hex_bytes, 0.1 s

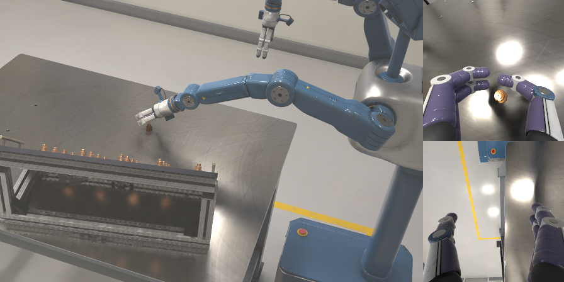R 299 957 1921, 0 100 0, -31 0 -95, 126, tips 0 -75 146, 12 74 147, -12 74 147. L -142 1181 1697, -75 63 22, 49 29 82, 12, tips 0 15 129, 12 -14 130, -12 -14 130. Camera 1220, 6 59 80, 100 -10 0

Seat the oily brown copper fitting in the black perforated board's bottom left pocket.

8008008008008008000008008008008008008008008008007A88288277E27AE804E7C800800800800800800800800800
